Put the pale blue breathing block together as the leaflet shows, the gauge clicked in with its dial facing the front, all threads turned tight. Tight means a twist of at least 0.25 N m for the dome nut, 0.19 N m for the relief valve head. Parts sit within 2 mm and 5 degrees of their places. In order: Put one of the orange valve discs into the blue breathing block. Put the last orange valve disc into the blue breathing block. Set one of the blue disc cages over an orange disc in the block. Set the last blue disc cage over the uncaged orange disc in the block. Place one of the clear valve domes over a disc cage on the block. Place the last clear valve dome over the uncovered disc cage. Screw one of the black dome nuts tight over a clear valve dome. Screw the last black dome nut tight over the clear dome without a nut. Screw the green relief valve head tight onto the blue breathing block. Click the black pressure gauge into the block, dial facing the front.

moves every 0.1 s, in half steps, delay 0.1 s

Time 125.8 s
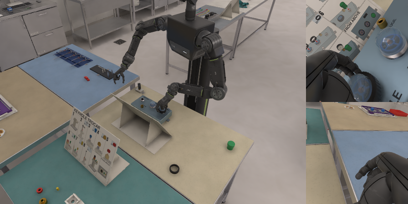C540 R434749603507588454401500485033t513508604i513570605m505537562r492534555l482533550e481675688 L517771547499600500590501544052t512496605i520432605m506431605r491465548l482465544e607715525

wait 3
L502502500500508500500
L502502500500544500500
L502502502500582500500e483458401
L502502502500610500500
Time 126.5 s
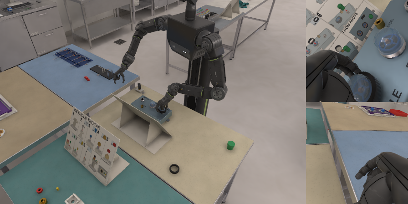C540 R434749603507588454401500485033t513508604i513570605m505537562r492534555l482533550e481675688 L517771547500600500593500536052t513496604i520432605m505431605r491465548l482465544e607714522

L504502502500620500500
L504500504502622500500t503478498m500509498r500499499l500499499
L504500504502620500500
L504500504502616500500
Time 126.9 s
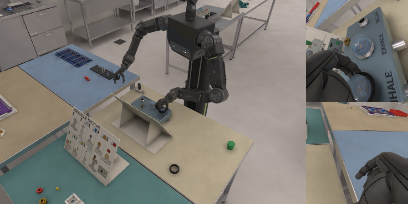C540 R435749603507588454401500485033t513508604i513570605m505537562r492534555l482533550e481675688 L518771547500600499594500467052t512496604i520432605m505431605r491465547l482465543e598702500

L506500501502612500500
L506500497502608498500
L503500494500602498500
L504500496498604498500
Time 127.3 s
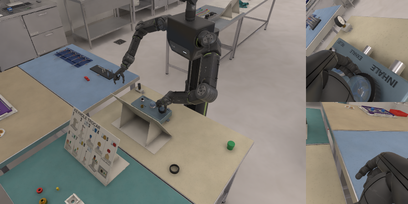C540 R434749603507589454401500485033t513508604i513570605m505537562r492534555l482533550e481675688 L518771548499600500549500413052t511497604i519433605m505432605r491465547l482464543e573685486

L504500500500610500500
L506500499502618500500
L506500499502620498500e420508547
L506500499500622498500
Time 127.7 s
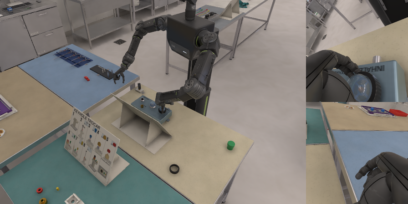C540 R434749604507588454401500485033t513508604i513570605m505537562r492534555l482533550e481675688 L518771547499600499485499401052t514496604i520432605m505431605r491465547l482464543e559682490

L504500500498622498500e411496560
L504500498498622498500
L504500498498622498500e422494567
L504500498498602500500t499478499r500499500
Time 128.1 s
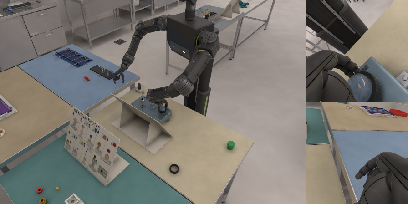C540 R434749603507588454401500485033t513508604i513570605m505537562r492534555l482533550e481675688 L519771547499600500421499439052t514496604i520432605m505431605r491465547l482464543e545682500

L504500498498564500500
hold
hold
hold
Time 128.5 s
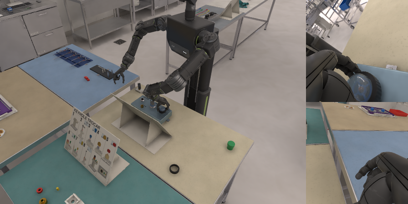C540 R434749603507588454401500485033t513508604i513570605m505537562r492534555l482533550e481675688 L519771547499600500402499480052t514496605i520432605m505431605r492464547l482464543e537681506

hold
Lt499488500i499505500m500505500
Lt500499500i500501500m500501500
L500500500500498500500t500501500i500499500m500499500
L498500500500492500500t500501500i500498500m500498500
L498500500502456500500t500501500i500498500m500498500e516502482
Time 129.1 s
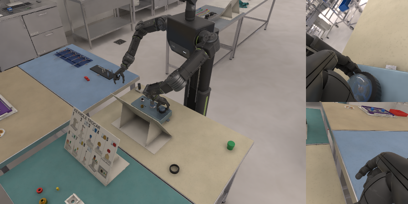C540 R434749603507588454401500485033t513508604i513570605m505537562r492534555l482533550e481675688 L519771547499600500402499480055t513498605i520430605m505430605r492464547l482464543e537681506

L500500500502418500500t500502500i500498500m500498500
L502500500500390500500t500503500i500492500m500493500r500500501l500501501
L502500500500380500500t500501500i500492500m500493500r500502505l500502504e577506439
L504500498502378502500i500495500m500496500r500501504l501503504
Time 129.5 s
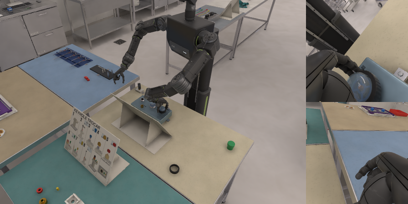C540 R434749603507588454401500485033t513508604i513570605m505537562r492534555l482533550e481675688 L518771547500600499424499435064t513500605i520424606m505424605r492464548l481465543e543682501

L504498498502378502500i500500499r500502504l501501504e585498442
L504498500502378502500t499499500i500501500r500502503
L502498500502380502500r500501503l500500502
L504500498502386502500e557484465
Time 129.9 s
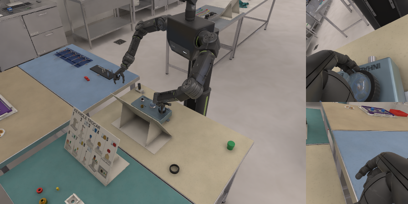C540 R434749603507588454401500485033t513508604i513570605m505537562r492534555l482533550e481675688 L518771547500600499490499401065t513500605i520422605m505422605r492467553l482467548e558682490

L504500500502394502500l500500501e562498474
L505496508504398502500r500500501l500500501e604544497
L503496510504396502500e647586525
L504496502502390502500e662604556
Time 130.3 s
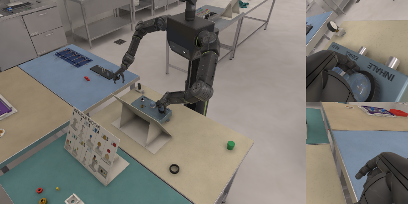C540 R434749603507588454401500485033t513508604i513570605m505537562r492534555l482533550e481675688 L518771548501600500553499415065t512500605i520422606m505422605r492467555l482467549e570683486

L503500494498384504500
L503500492496378504500
L501500492496376502500
L501500492496374502500e577576636
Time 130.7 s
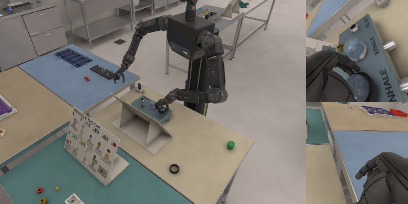C540 R435749603507588454401500485033t513508604i513570605m505537562r492534555l482533550e481675688 L518771548501600501595499470065t512500605i520422606m505422605r492467555l482467550e597701498

L503500494496374502500e551568644
L504498498496390502500
L506498497496430502500
hold
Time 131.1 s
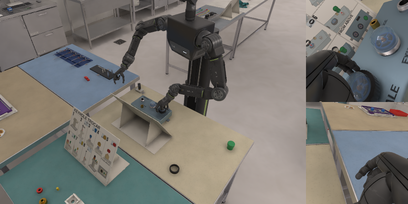C540 R434749603507588454401500485033t513508604i513570605m505537562r492534555l482533550e481675688 L518771547500600501592499540065t512500605i520422606m505422605r492467555l482467550e608713522

hold
hold
L502500500500498500500
hold
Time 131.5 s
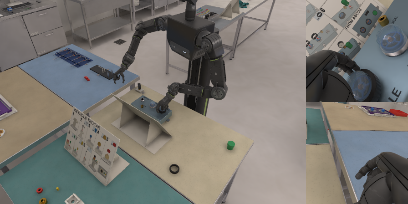C540 R434749603507588454401500485033t513508604i513570605m505537562r492534555l482533550e481675688 L519771547500600500588500547065t512500605i520422606m505422605r492467555l482467550e608715527

hold
Lt500496500i500503500m500505500
L502498500500502500500i500504500
Lt500496500i500504500m500505500
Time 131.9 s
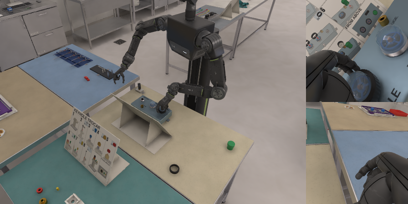C540 R434749603507588454401500485033t513508604i513570605m505537562r492534555l482533550e481675688 L518771547500600500588500547061t512498605i520423606m505424605r492467555l482467550e608715527

Lt500496500i500504500m500505500
L502500500500502502500t500496500i500504500m500501500
L502500502500504502500t500496500i500504500
L504500502500512500500t501494500i500502500m500504500r500499500
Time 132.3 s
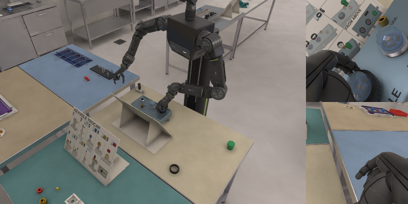C540 R434749603507588454401500485033t513508604i513570605m505537562r492534555l482533550e481675688 L518771547499600500589500546055t512495605i520427605m505427605r492467555l482467550e608715527

L504500500500526500500t501486499i499506500m500508499r500499498l501500498
L502500500500562500500t502480498i499510500m500512498r500500497
L502500502500598500500m500511498r500500498e475448382
L502498502500624500500t502479497i500512499m500513498r500500498l500500498
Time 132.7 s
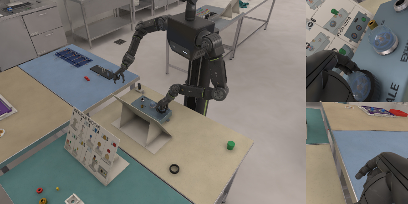C540 R434749603507588454401500485033t513508604i513570605m505537562r492534555l482533550e481675688 L518771547500600500597500523052t512493604i519428606m505428605r492466553l482467548e608713521

L504498500502632500500i500511499r500500498
L504498502502634500500m501512498r500500498l500500498
L504498502502630500500
L504498500502622500500i500509499r500500498l501499498
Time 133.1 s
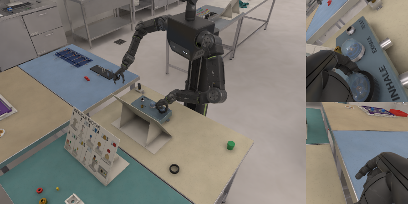C540 R434749603507589454401500485033t513508604i513570605m505537562r492534555l482533550e481675688 L518772547499600499583500444052t510494604i520429605m505429605r492466551l482467546e595700497

L503498494500610498500t506477498i500508500r500500498
L501500492498608498500
L501498494498616498500t506476497m500510498r500499499l500499499
L502498500500626498500t503479497i499511499m500512498
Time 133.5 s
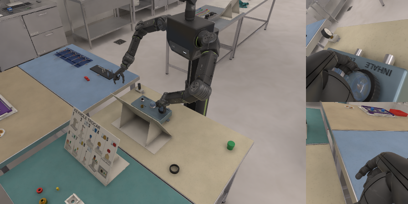C540 R434750604507588454401500485033t513508604i513570605m505537562r492534555l482533550e481675688 L518772546499600498527499404052t513492605i520427605m505428605r492466549l483466544e568682486

L504498500502632498500e414512548
L504500500502634498500t501480497r499499499l499499499
L502498502500634498500
L502498502498634498500e406494571
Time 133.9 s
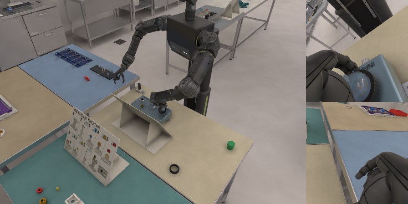C540 R434749603507588454401500485033t513508604i513570605m505537562r492534555l482533550e481675688 L518772547499600500447500415052t512493604i520428605m505428605r492465548l482465543e554683493

L502498500498634500500
L502498500498612500500
L502498500498568500500
hold
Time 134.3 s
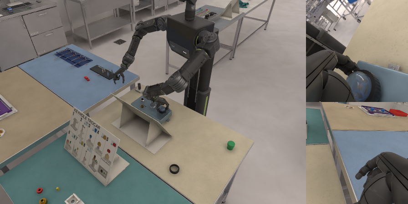C540 R434749604507588454401500485033t513508604i513570605m505537562r492534555l482533550e481675688 L518772547499600501403500475052t513493604i520428605m505429605r491465547l481464543e539682505

L502498498t500478497m500511498r500499499
hold
hold
Lt501488499i500506500m500506499
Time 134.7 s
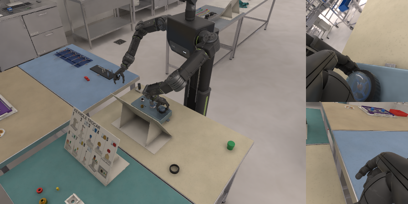C540 R434749603507588454401500485033t513508604i513570605m505537562r492534555l482533550e481675688 L518772547500600500402500481052t513493604i520428605m505429605r491464547l481464543e537682507

Lt501499500i500501500m500501500
L504498500t501501500i500499500m500499500
L506498499500492500500t500502500i500499500m500499500
L506498499500456500500t500502500i500498500m500498500e518500478
L504500502500416500500t500502500i500497500m500498500
L504500500500390500500t501505500i500495500m500495500r500501503l501502502
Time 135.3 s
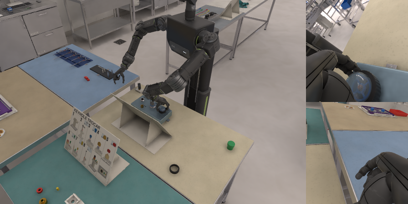C540 R434749603507588454401500485033t513508604i513570605m505537562r492534555l482533550e481675688 L518771547500600500404500472057t512496604i520426605m505427605r491464547l481464543e538682506

L504500500502380502500t500504500i500497500l501502504e575506439
L502498498502378502500t500502500r500502506l500501503
L502498500502376502500m501499500r500500504l500501504
L502498500502376500500t500499500r500500503l501501503e586496448
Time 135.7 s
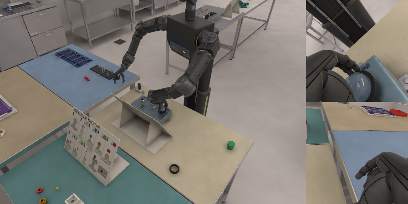C540 R434749603507588454401500485033t513508604i513570605m505537562r492534555l482533550e481675688 L518772547500600499445499417065t513500604i520422605m505422605r491466550l482466546e550683495

L502498500502378502500r500500502
L502500498502384502500l500500501
L504498502504392502500r500500502l500500501e572506477
L505496508504394502500l500500501e612548500
